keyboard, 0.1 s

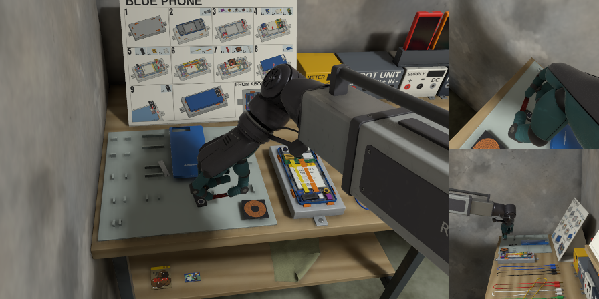R 21 534 487, -1 100 -7, -95 -3 -32, 11, tips 17 25 104, 17 68 105, 7 34 79, -8 30 71, -17 31 64. Base. Camera 588, 4 65 76, 100 -6 0

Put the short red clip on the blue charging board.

> d22 f1 w5 e1 x3
